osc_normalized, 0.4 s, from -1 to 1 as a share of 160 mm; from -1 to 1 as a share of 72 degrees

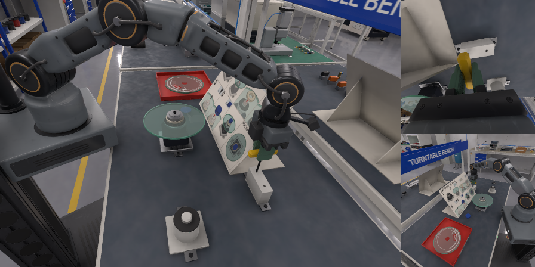R 443 -462 132, 0 -1 -100, -40 -92 1, 17. Base. Camera 51 -678 511, 50 60 -63, 80 -60 6

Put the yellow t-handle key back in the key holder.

[0.000, -0.002, -0.062, 0.000, 0.000, 0.000, 0.99, 0.000, 0.000, 0.000]
